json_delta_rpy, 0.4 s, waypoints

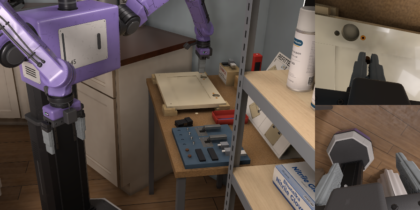R 340 -250 981, 0 0 -100, -1 -100 0, 94. L 125 711 878, 0 -1 -100, 77 -64 0, 9. Base. Camera 1145 -757 1548, -60 67 -44, 74 67 1

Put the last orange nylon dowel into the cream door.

{"right": {"position": {"x": 0.0, "y": -0.2, "z": -0.1}}, "left": {"position": {"x": -35.8, "y": 57.0, "z": -29.5}, "rotation": {"roll": 0.5, "pitch": 0.0, "yaw": 0.1}, "grip": 0.06}, "base": {"forward": -0.2, "left": 0.0, "turn_left": 0.0}}
